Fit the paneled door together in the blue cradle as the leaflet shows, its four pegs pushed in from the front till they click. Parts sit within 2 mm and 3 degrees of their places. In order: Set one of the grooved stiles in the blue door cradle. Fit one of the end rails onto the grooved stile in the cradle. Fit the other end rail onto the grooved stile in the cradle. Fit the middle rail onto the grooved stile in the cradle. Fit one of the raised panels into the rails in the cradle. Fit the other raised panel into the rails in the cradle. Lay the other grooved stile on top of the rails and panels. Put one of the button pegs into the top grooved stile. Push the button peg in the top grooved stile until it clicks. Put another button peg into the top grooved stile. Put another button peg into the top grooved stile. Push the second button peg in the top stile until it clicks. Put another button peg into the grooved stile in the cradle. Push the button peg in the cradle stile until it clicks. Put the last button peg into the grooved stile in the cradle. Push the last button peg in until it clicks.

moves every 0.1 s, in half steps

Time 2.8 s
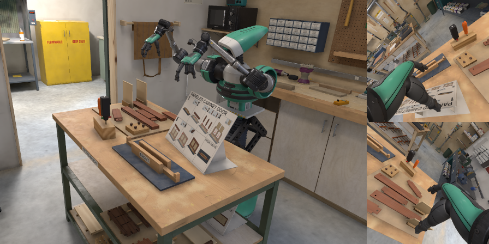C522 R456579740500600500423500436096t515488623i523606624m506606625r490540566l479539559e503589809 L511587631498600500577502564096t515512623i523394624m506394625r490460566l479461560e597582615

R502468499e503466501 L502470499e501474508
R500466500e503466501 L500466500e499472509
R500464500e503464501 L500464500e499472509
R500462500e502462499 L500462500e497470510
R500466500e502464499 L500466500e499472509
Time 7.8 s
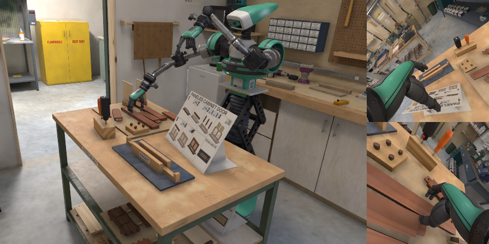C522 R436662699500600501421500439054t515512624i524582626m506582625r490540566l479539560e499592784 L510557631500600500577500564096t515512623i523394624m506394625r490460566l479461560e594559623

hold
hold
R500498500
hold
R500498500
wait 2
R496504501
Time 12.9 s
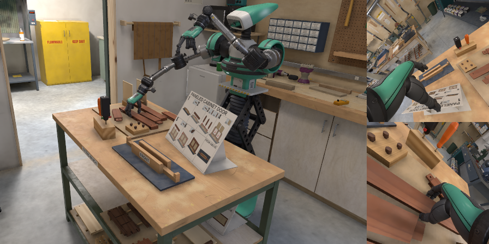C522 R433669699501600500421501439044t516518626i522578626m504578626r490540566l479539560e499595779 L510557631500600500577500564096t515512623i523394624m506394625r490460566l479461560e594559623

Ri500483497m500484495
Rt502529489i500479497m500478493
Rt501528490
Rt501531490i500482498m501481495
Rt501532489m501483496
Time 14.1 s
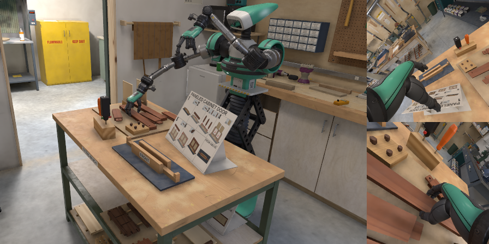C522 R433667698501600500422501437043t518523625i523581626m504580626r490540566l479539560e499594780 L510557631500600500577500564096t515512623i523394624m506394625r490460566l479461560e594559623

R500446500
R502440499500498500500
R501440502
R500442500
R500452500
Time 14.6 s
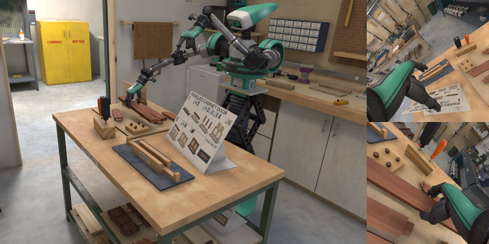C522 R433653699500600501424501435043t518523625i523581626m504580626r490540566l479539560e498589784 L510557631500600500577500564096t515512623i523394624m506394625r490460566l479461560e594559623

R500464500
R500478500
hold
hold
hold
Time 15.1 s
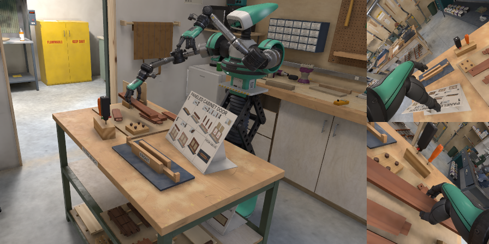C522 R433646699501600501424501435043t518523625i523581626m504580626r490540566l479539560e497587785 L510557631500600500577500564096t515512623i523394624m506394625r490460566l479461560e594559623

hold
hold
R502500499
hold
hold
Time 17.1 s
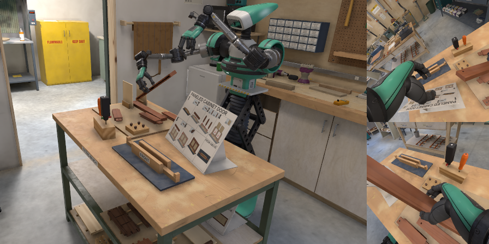C522 R461619686568570480447529420043t518523625i523581627m503580626r490540566l479539560e495585779 L511556631499599510576494565043t515482624i524424625m506424625r490460565l479461559e596557622

R544460481487494462500 L509498497534496501500e518498490
R542452480486494465500 L509490497535494503500e516498490
R544462481486492465500 L510500499536494500500e508510493
R546462480486492465500e503516484 L510498499536496500500
R544456479486494465500 L509492497537496502500e505518496
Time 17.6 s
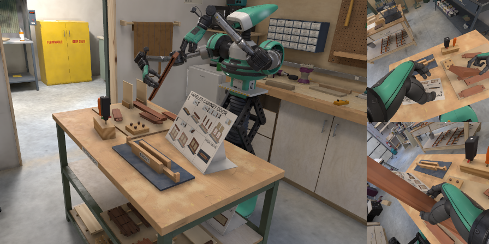C522 R474607681589541479463534413043t517523625i523581627m503580626r490540566l479539560e496589775 L513556632497591541574474562045t515483625i524423625m506423625r490460566l478461560e599559620

R544454479486494465500 L510492499537494502500
R548466480488492464500 L512506498536494500500
R545458478486492465500 L510498499534496501500
R545460478486494465500 L510498499534496501500
R546460480486494465500 L508498499536496500500
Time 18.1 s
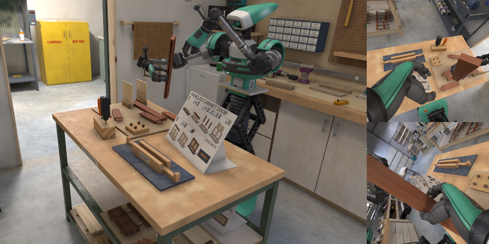C522 R486595675598508482480532407043t517523625i523581626m503580626r490540566l479539560e498593771 L516554632493573569572456554045t515483625i524423625m506423625r490460566l478461560e601564618

R548458480486492465500 L510498499536496500500
R548458480486492465500 L511498501536494500500
R549460477486494465500 L511500501536494500500
R549458477486494465500 L511500501534496501500
R549458477486492465500e528546478 L511500501534496501500
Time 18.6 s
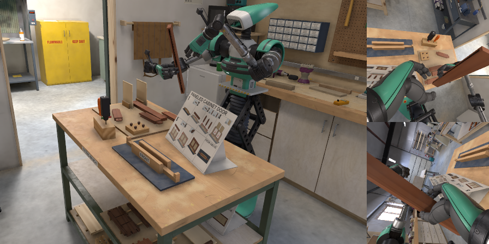C522 R499583670596474489496524403043t517523625i523581626m503580626r490540566l479539560e502601768 L518553633489546588570440540045t515483625i524423625m506423625r490460566l478461560e603572618

R550458479486492465500e538558468 L509498501537496502500
R550460479486494465500e547562465 L509500501537496502500
R550458479486494465500e549554464 L511500502536496500500
R552458478486492465500e554550461 L510500505534496501500
R552458478486492465500e556546460 L508500510532496500500
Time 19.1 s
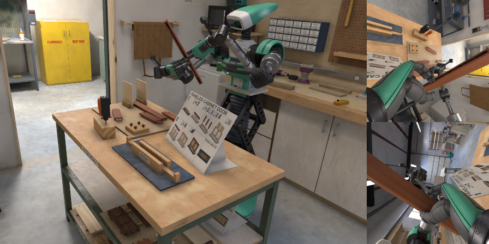C522 R511572665584446499507512401043t517523625i523581626m503580626r490540566l479539560e514616759 L520552634486518597570432523045t515483625i524423625m506423625r490460566l478461560e606581618

R550460479488494466500e557540462 L505500520525496500500
R544462481490494470500e552532466 L501500527517498501500
R537468485490496476500e540522474 L498498530511498501500
R528476488492496482500 L497498528
R515486495496498489500 L498500518
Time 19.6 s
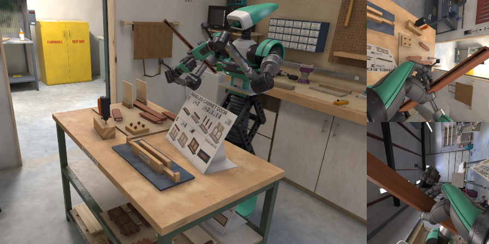C522 R522561660565425511514498401043t517523625i524581626m503580627r490540566l479539560e526624750 L520551640483500598569429512045t515483625i524423625m506423625r490460566l478461560e608588620

L500500506
hold
hold
L494500508501502496500
R502498499 L491502516501504491500
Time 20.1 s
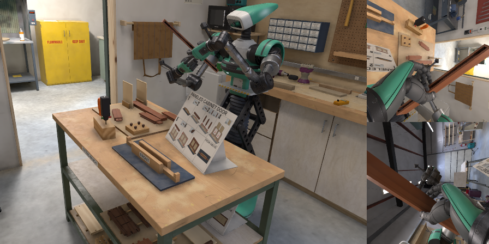C522 R522560660564424511515497401043t517523625i524581626m503580627r490540566l479539560e527624750 L520551641483500599569429512045t515483625i524423625m506423625r490460566l478461560e607588620

L487502525501504489500
L487502530501502489500
L490502533
L494500534
L498500530
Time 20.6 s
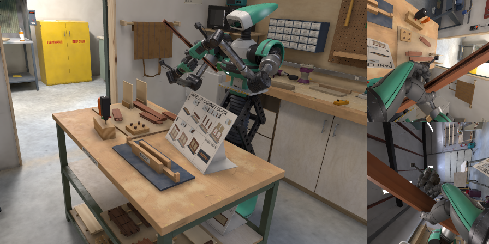C522 R522560660564424511515497401043t517523625i524581626m503580627r490540566l479539560e527624750 L517552649485501599564424510045t515483625i524423625m506423625r490460566l478461560e604587621

L498500524
L498500513
hold
L501498502
hold
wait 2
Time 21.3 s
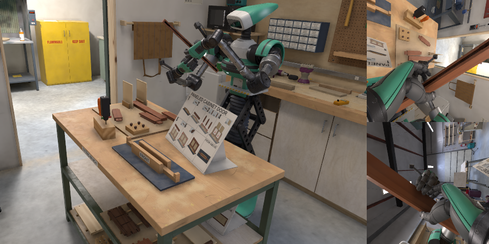C522 R522560660564424511514498401043t517523625i524581626m503580627r490540566l479539560e527624750 L516552652485501599564424510045t515483625i524423625m506423625r490460566l478461560e604588622

Lt502484500i498508501m498510501
Lt503475497i498515497m498515495
Lt505464489i499516497m499516495
Lt506464484i499516495m500515493
Lt506465480i499515495m501514493
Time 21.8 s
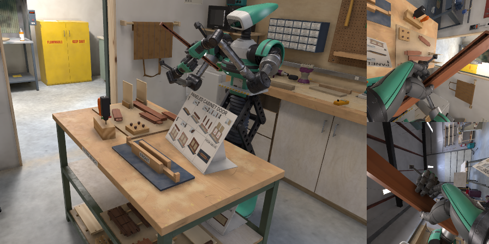C522 R522560660564424511514498401043t517523625i524581626m503580627r490540566l479539560e527624750 L516552652485501599564424510014t518464623i522434624m504435623r490460566l478461560e604588622

Lt504465479i499516495
L500500500502500499500
hold
Li499516494
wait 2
R503498501t500517496i500491499m500491498
Rt499500500i500499500m500500501
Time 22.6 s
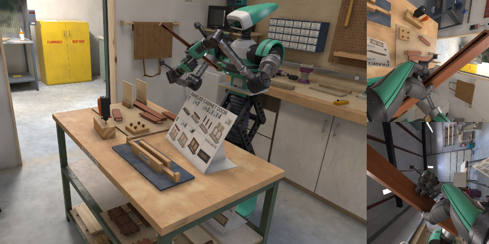C522 R522560660564424511514498401043t518523625i524581626m503580627r490540566l479539560e527624751 L516552652485501599564424510013t519463622i523434624m505435622r490460566l478461560e604588622

Rt500499500i500501500m500501500
Rt499499500i500502500m500502500
Rt500499500i500502500m500502499
Rt500498500i500503500m500502500
Rt499487499i500509499m501506498
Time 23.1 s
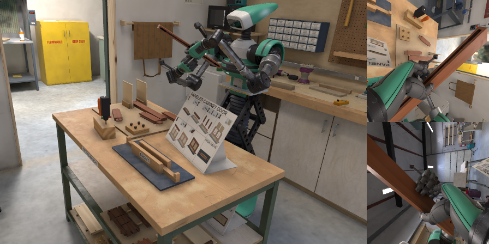C522 R522560660564424511514498401048t518520625i524583627m503584627r490540566l479539560e527624751 L516552652485501599564423510013t520462622i523432624m505435622r490460566l478461560e604588622

Rt498484499i500516498m502510498
Ri500517498m502507499
Ri500516498m502502500
Rt499498500i500514497m501499500
Ri500512497
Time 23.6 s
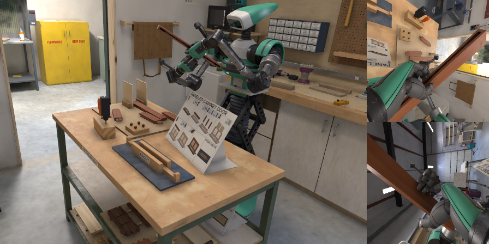C522 R522560660564424511514497401074t516504624i524595626m506591626r490540566l479539560e527624751 L516552651485501599563423511013t520461621i523432624m505435622r490460566l479461560e604588621

Rm500498499
Ri500511496
R496508495m500499500
R487518494
R477528493m501499500
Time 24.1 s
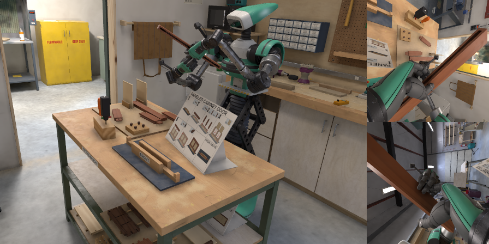C522 R522561660564424512514497401073t515504624i523594626m506591625r490540566l479539560e527624750 L516552651485501599564424511013t520461621i523432624m505435622r490459567l478461560e604588621

R465536495i501512497
R456532507i502513496
R449520524
R445506542i501506498 L508504497499500498500
R438490561i500494502e489498518 L518512479493498498500
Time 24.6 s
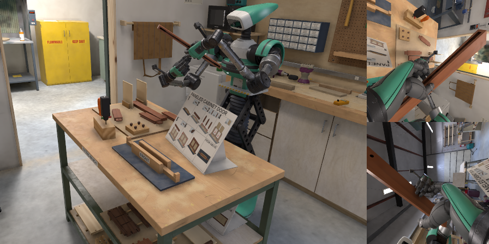C522 R510568664564424511515498401079t515504624i523607622m507589625r490540566l479539560e524623752 L517552652485501599563423510013t520461621i523432624m505435622r490460566l478461560e604588621

R436480572i501491503e500504513 L533522459486498496500
R437478576i500489503e503504509 L546530442480498496500
R438478578i500492501e495498510 L555538431477496495500
R438476578i500493501e482492521 L560542427475496494500
R436476579i500495500e479488518 L560546427472498493500
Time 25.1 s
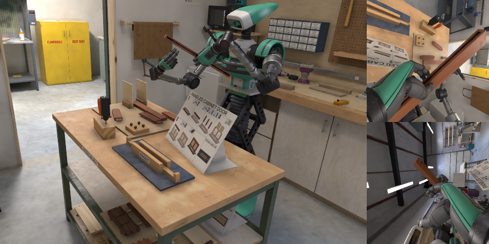C522 R493562684564424511514498401072t515504624i524593625m507589625r490540566l479539560e522622756 L529562636482520596559424526013t520461621i523432624m505435622r490460566l478461560e616588617

R435474581i500496500e480486509 L559544425472498493500
R438476578 L558542428475496494500
R442478572 L557542430475496494500e566482484
R449480562 L550536441477498495500e563474485
R460484550 L539526453482498496500e546484493
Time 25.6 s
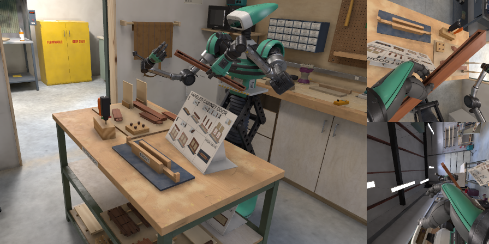C522 R476556704564424511514498401070t515504624i524589625m507589625r490540566l479539560e515618761 L544575617481543588554429546013t520461621i523432624m505435622r490460566l478461560e632584613

R474488534 L524516471489498498500e525492498
L511508488
R497500503 L501500497
hold
hold
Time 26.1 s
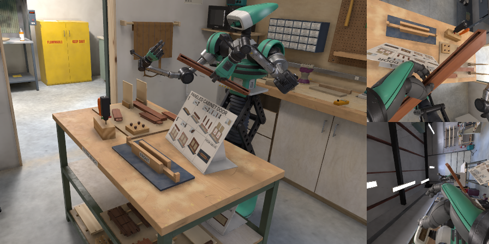C522 R473555708564424511514498401070t515504624i524589625m507589625r490540566l479539560e513616762 L547577613481548586553431550013t520461621i523432624m505435622r490460566l478461560e636583612

hold
hold
L501496502
hold
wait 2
B500500497
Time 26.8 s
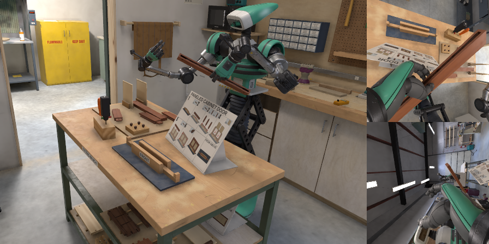C522 R473555708564424511514498401070t515504624i524589625m507589625r490540566l479539560e513616762 L547577613481547586553431550013t520461621i523432624m505435622r490460566l478461560e635583612

B499502490
B499504479
B499507467
B498509457
B497511448
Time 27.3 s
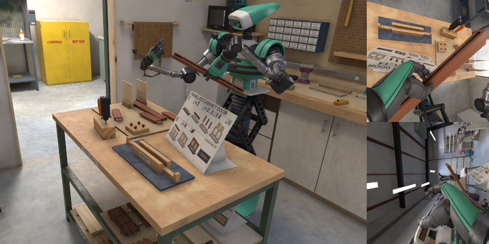C522 R474555719565424505505497400070t515504624i524589625m507589625r490540566l479539560e519616768 L538577617489548587557431545013t520461621i523432624m505435622r490460566l478461560e627583608

B497512439
B497513432
B497514427
B497515423
B497516421
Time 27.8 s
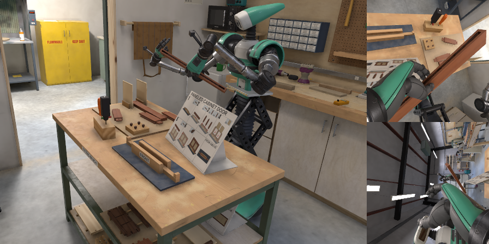C522 R481555747564424489480498402070t515504624i524589625m507589625r490540566l479539560e538616784 L518577633512548587566431529013t520461621i523432624m505435622r490460566l478461560e601583601

B497516421
R502498499 B497515422
B497515424
B497514429
B497513435
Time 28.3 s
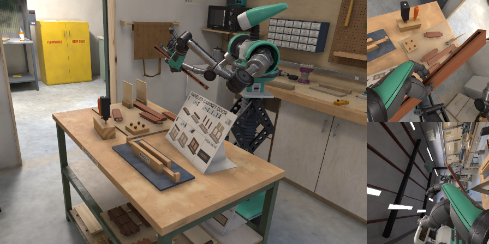C522 R496555773559424472455498411070t515504624i524589625m507589625r490540566l479539560e562616794 L502577653534547581572431510013t520461621i523432624m505435622r490460566l478461560e571583601

B498511443
B498509452
B498507462
B498506472
B499504483
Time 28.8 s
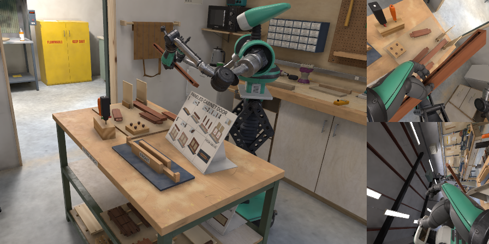C522 R511555789553424461439498421070t515504624i524589625m507589625r490540566l479539560e577616797 L493577670549548573572431496013t520461621i523432624m505435622r490460566l478461560e554583606

hold
hold
hold
hold
hold
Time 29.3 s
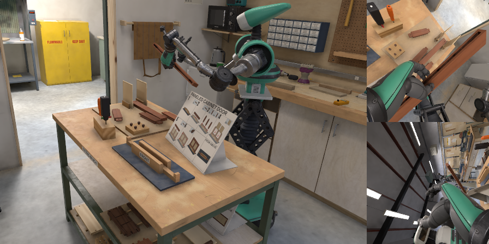C522 R512555790552424461438498422070t515504624i524589625m507589625r490540566l479539560e578616797 L493577671550547573572431496013t520461621i523432624m505435622r490460566l478461560e553583606

hold
L499500477495500504500
L495502455488498508500
L490504432483496512500
L489506417479496513500
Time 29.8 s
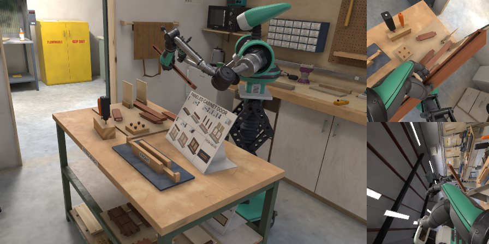C522 R512555790552424461438498422070t515504624i524589625m507589625r490540566l479539560e578616797 L491578660545557568577436504013t520461621i523432624m505435622r490460566l478461560e556581603

L487514405477496514500
L488520401475496515500
L488526401474498517500
L488532403474498517500
L487536405476496517500
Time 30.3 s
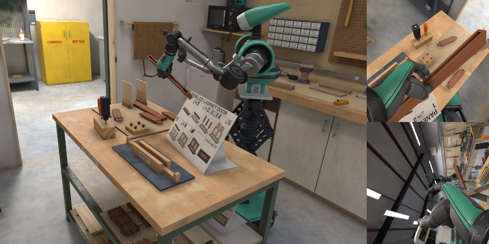C522 R512555790552424461438498422070t515504624i524589625m507589625r490540566l479539560e578616797 L488585636534575556584449518013t520461621i523432624m505435622r490460566l478461560e564577595

L488538407476496517500
L488540407475496515500
L488542409475496515500
L488546409478496516500
L489548411478496516500
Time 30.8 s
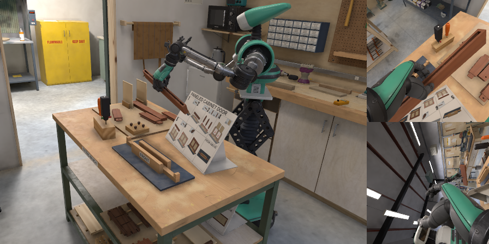C522 R512555790552424461438498422070t515504624i524589625m507589625r490540566l479539560e578616797 L483599608520591537589468531013t520461621i523432624m505435622r490460566l478461560e575575588

L489550413478496516500
L490554415477496514500
L490556415477496514500
L489558417478496516500
L489560419478496516500
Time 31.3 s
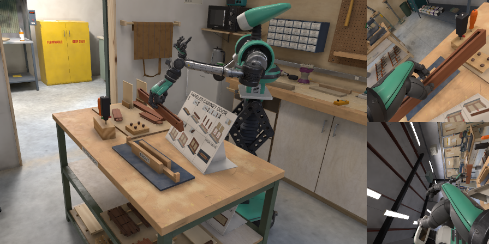C522 R512555790552424461438498422070t515504624i524589625m507589625r490540566l479539560e578616797 L480614584506598518591487539013t520461621i523432624m505435622r490460566l478461560e584571584

L490564421479496513500
L491566423479496513500
L490568425480496515500
L492570433483496512500
L493570443485498511500
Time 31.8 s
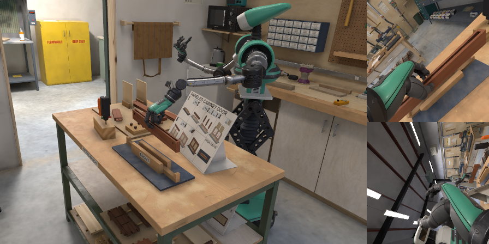C522 R512555790552424461438498422070t515504624i524589625m507589625r490540566l479539560e578616797 L477633563495600500591505542013t520461621i523432624m505435622r490460566l478461560e585573584

L495564460488498508500e489524506
L496554476493498504500e487518506
L497540491497498503500e489518506
L499528498
L500514500
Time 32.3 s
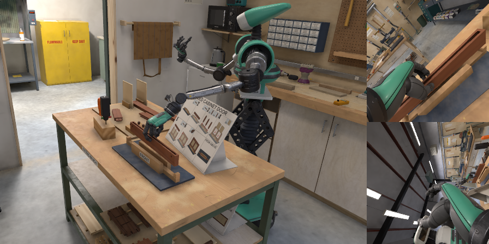C522 R512555790552424461438498422070t515504624i524589625m507589625r490540566l479539560e578616797 L476645558491600496590510543013t520461621i523432624m505435622r490460566l478461560e583578586

hold
hold
hold
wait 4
L498502501
L496506501
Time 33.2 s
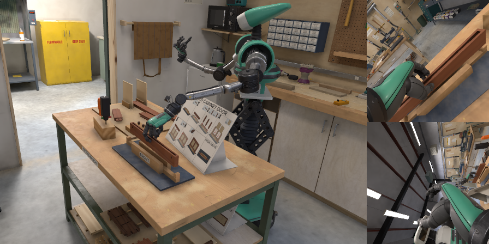C522 R512555790552424461438498422070t515504624i524589625m507589625r490540566l479539560e578616797 L475646558491600496590510543013t520461621i523432624m505435622r490460566l478461560e582579586

L494510502497498499500
L494512500
L496514499499496498500
L496514499
L496512501
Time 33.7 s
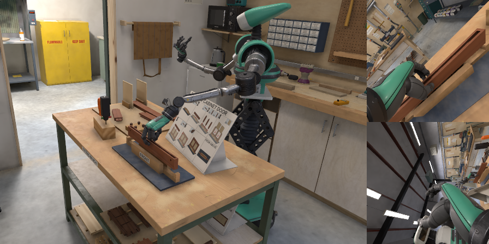C522 R512555790552424461438498422070t515504624i524589625m507589625r490540566l479539560e578616797 L474650558493600495589509545013t520461621i523432624m505435622r490460566l478461560e580582588

L498512501497500499500
L500514500
L502516499
L503518501
L501522502
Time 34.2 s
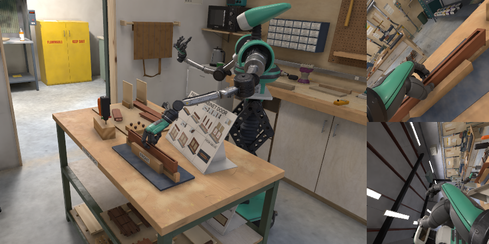C522 R512555790552424461438498422070t515504624i524589625m507589625r490540566l479539560e578616797 L474654558493600494589509545013t520461621i523432624m505435622r490460566l478461560e579585589

L500520500
L500516500
hold
hold
hold
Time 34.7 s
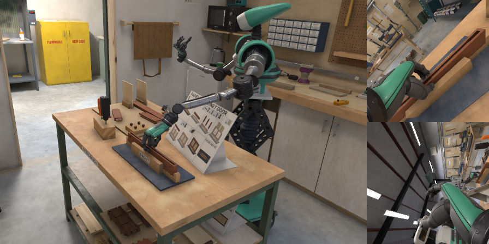C522 R512555790552424461438498422070t515504624i524589625m507589625r490540566l479539560e578616797 L474658558493600494589509545013t521461621i523432624m505435622r490460566l478461560e578587590

R497504480506500504500t500501500i500498500 Lt501475487i499514496m500511495
R493508456512500511500t500502500i500499500m499499500 L500498500t500491497i500505499m500504499
R488512432517502518500 Lt500501500i500499500m500499500
R484518417522502522500 L500498500t500501500i500499500m500499500
R484522410527502525500m500499500 L503488501t500501500i500498500m500498500
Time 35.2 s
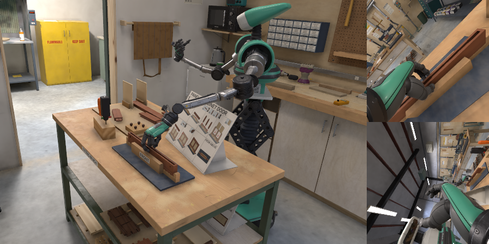C522 R509559774562439451437500422068t515505624i524588625m506589625r490540566l479539560e574614794 L474657558493600494589509545017t521464622i523430624m505433623r490460566l478461560e578587590

R484526410528502526500 L503474501t500501500i500498500m500498500
R488528413528502526500 L503458501t499508500i500494500m500494500
R487532418528504526500 L501448504t497514501i500492500m501492501
R487534424528504526500 L493438504t496514502i500494501m501493502
R488534426529502528500 L485430505t496509502i500498501m501497502
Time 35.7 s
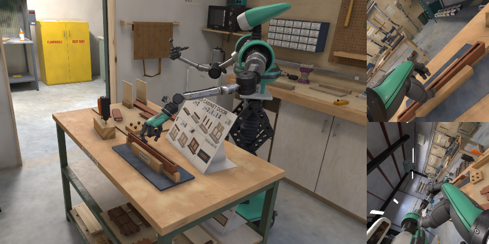C522 R506568753571466438435503424067t515506624i524588625m506588625r490540566l479539560e567610790 L474646559493600493589509545037t518476623i523422625m505425624r490460566l478461560e580582587

R488536428529502528500 L474424505t497505501i500502500m501501501
R490538432530504526500 L464418506i500504500
R489540436530504526500 L460416507
R490542438528504526500 L458416508i500502500
R490542440528504526500 L460418505
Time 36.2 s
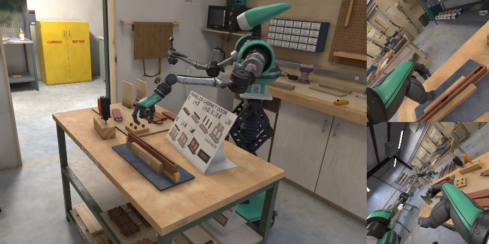C522 R503581733574505433432506427067t515506624i524588625m506588625r490540566l479539560e563607786 L463622560493600494589509545040t516481624i523425625m506426625r490460566l478461560e573580590

R493542441528502526500 L461424505
R493544443529502528500 L468438505
R492546446529504528500 L476454504
R493546449528504526500 L488474502
R494548451528502526500
